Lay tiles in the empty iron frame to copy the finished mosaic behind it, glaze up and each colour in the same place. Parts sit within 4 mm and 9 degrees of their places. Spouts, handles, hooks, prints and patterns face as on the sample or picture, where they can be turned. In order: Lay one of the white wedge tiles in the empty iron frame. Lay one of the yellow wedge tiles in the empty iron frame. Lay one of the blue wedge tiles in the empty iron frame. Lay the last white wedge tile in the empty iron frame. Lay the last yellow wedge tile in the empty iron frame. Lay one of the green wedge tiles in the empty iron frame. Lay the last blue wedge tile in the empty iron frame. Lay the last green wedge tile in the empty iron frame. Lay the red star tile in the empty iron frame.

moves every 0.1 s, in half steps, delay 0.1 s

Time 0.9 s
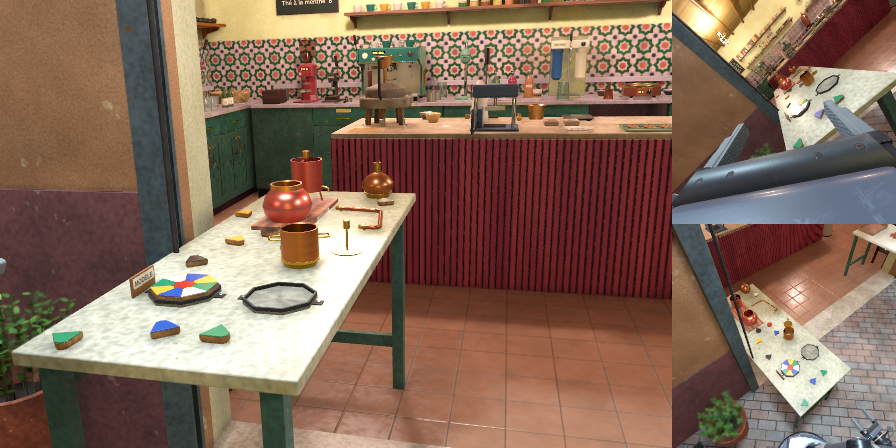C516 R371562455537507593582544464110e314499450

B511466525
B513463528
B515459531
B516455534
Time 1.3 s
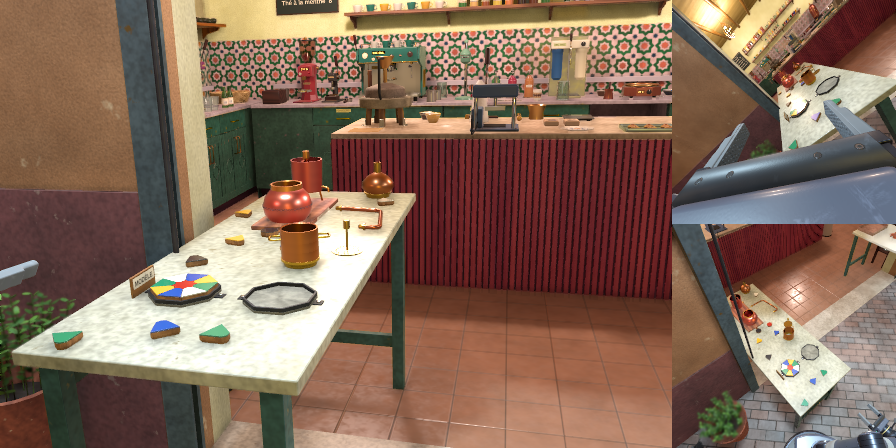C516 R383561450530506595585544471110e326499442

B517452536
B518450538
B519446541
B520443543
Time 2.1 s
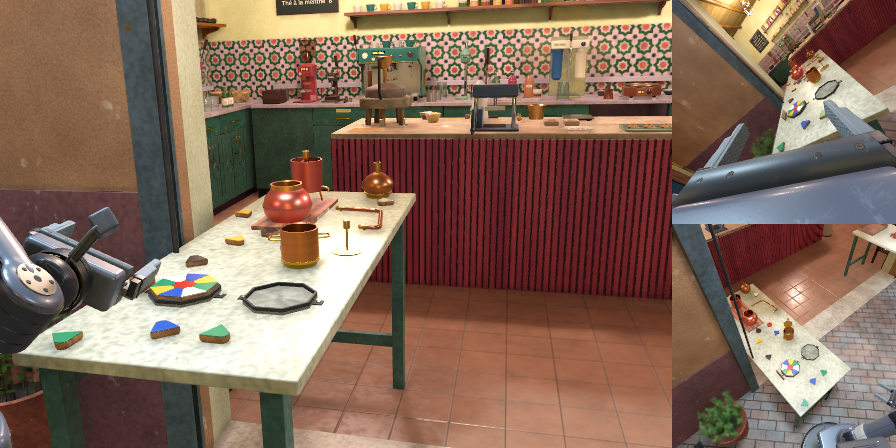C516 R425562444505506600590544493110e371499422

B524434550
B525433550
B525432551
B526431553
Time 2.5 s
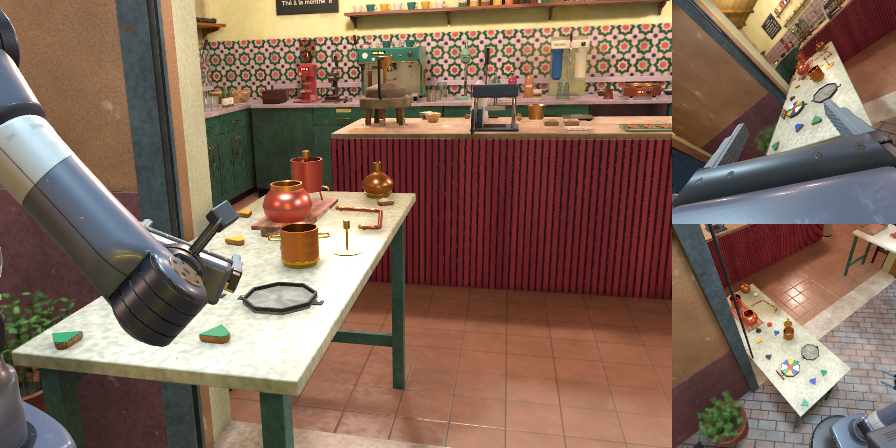C516 R454561446487507599590544509110e408499414

B525431552
B525431552
B526430553
B526431552
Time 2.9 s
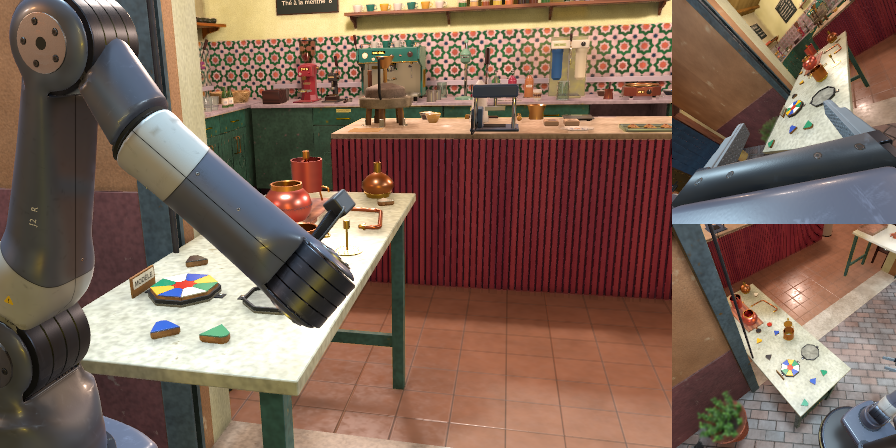C516 R477562451473506596587544521110e431499413

B525431552
B525433551
B524434550
B524435549
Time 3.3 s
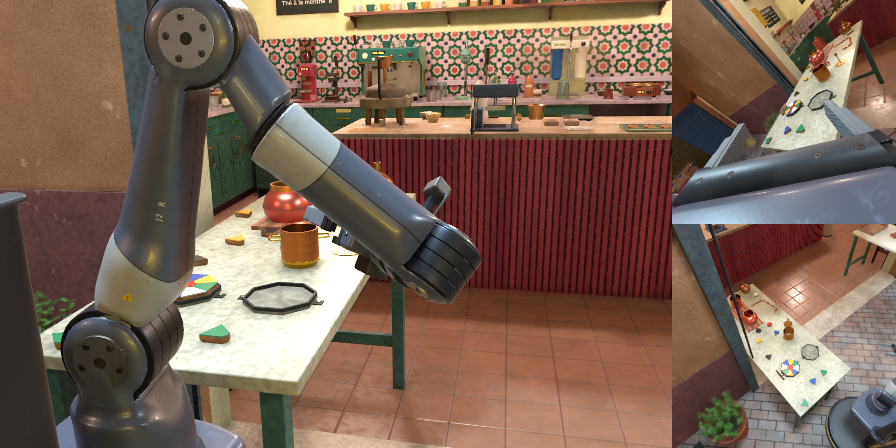C516 R501561461458506591583544535110e463499416

B523438547
B522439546
B521441545
B520444542
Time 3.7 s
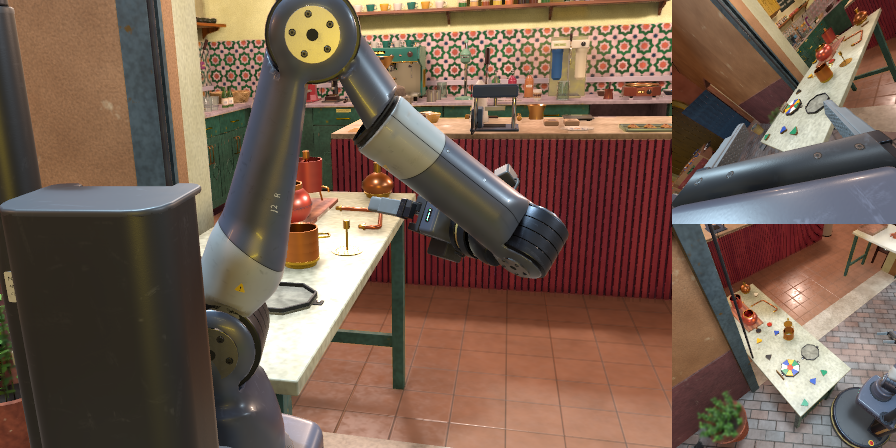C516 R522562473446506584577544547110e491499424

B519447540
B518449538
B517452536
B516456533
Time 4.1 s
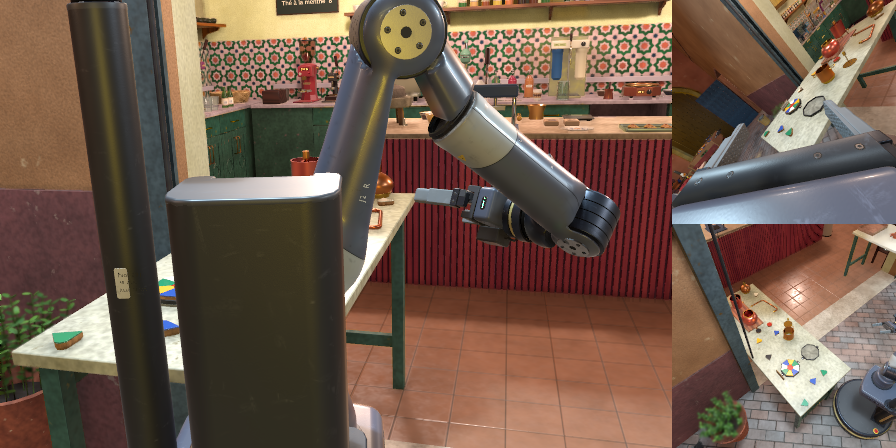C516 R538562486436506576571544556110e514499433

B515459531
B513463528
B511466526
B509471522
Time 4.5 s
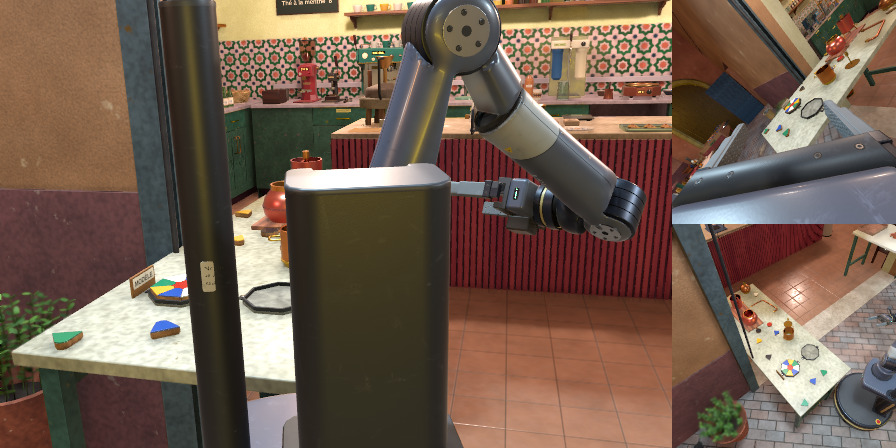C516 R549562497429506570565544562110e530499442

B508475519
B508478516
B506482513
B504487510
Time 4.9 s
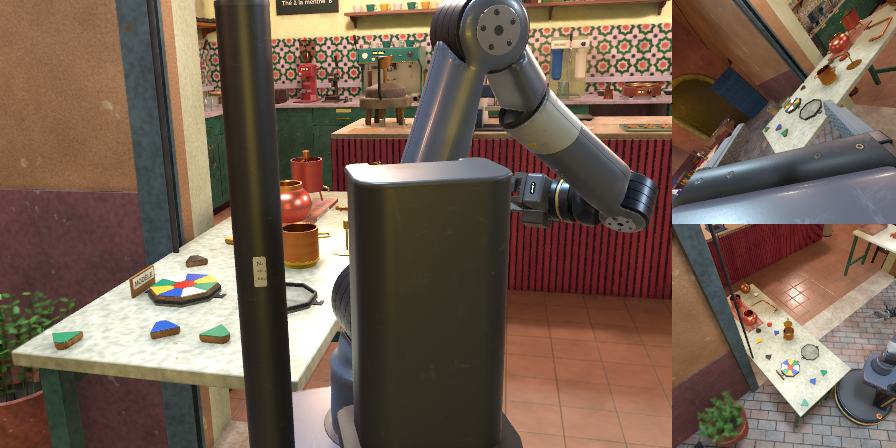C516 R555562503425506566562544566110e540499449

B503492507
B502496503
hold
hold
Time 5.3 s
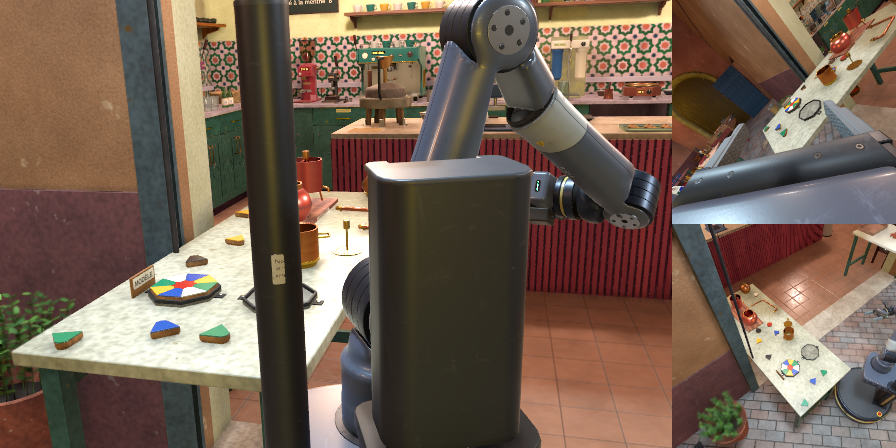C516 R557562506424506565560544567110e544499451

hold
B501498501
B503495504
B506491506
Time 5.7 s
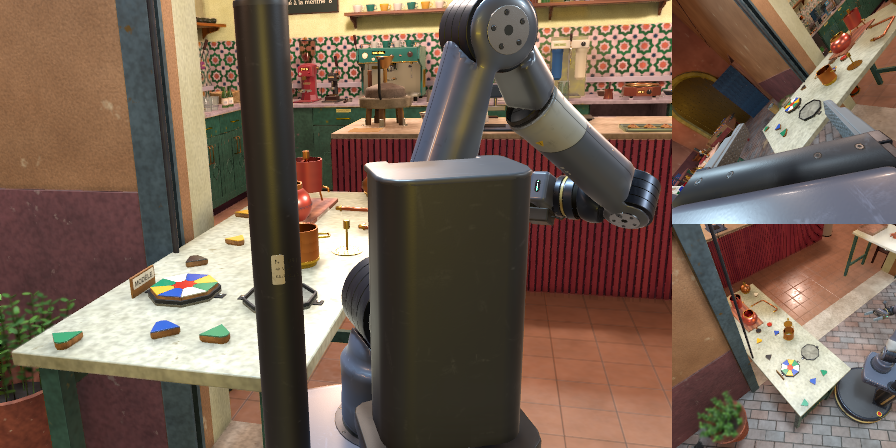C516 R557561506424507565560544567110e544499451

B508487508
B510484510
B512481512
B514478514
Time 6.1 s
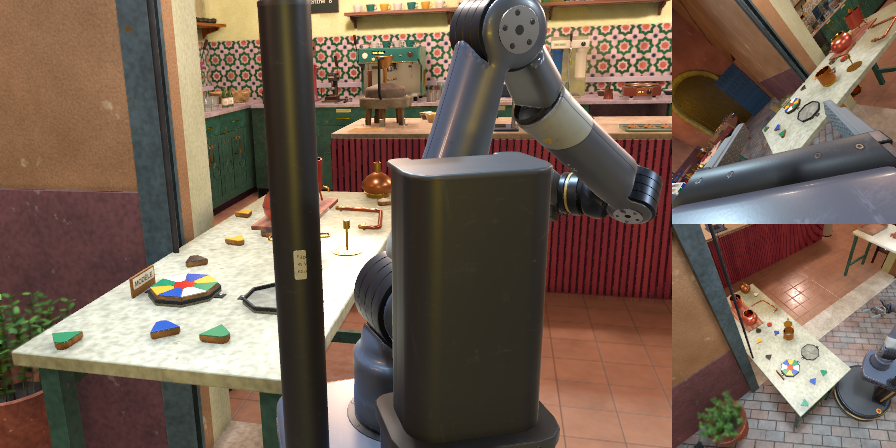C516 R560562512422506562558544568110e548499456

B517474517
B519472519
B520469521
B522466523
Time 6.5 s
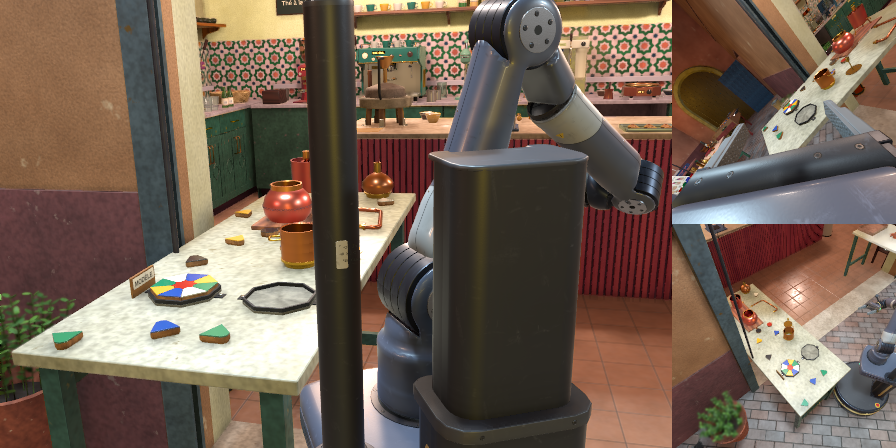C516 R566562523419506558555544571110e556499466

B524462525
B526460526
B528458527
B530455530
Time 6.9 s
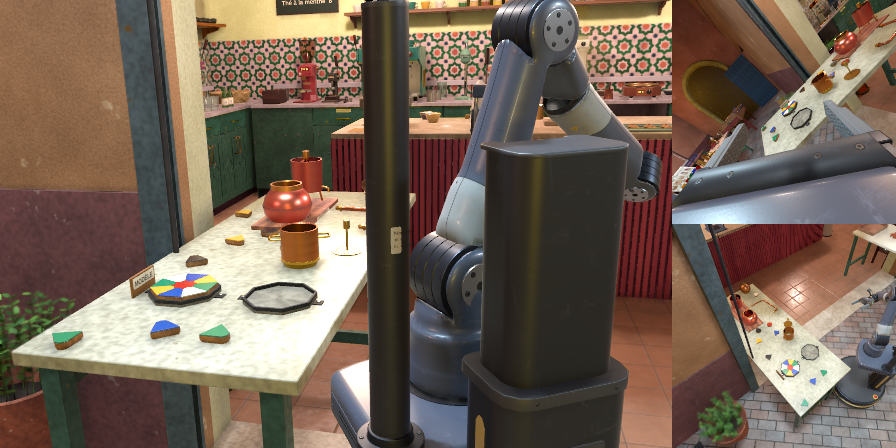C516 R574561540415506552549544575110e568499482

B531453531
B533451533
B534449534
B536447536
